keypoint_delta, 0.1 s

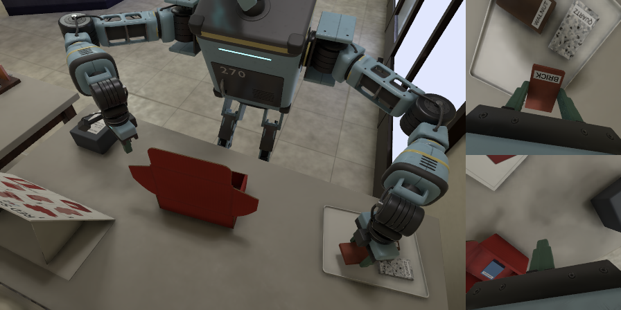R -301 643 573, -1 100 0, -68 -1 73, 0. L 375 713 286, 0 100 1, 10 1 -100, 55. Base. Camera 778, 3 76 65, 100 -4 0

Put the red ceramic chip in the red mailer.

R500500500503501497497501504 L472468519499499510506499490 B500500500
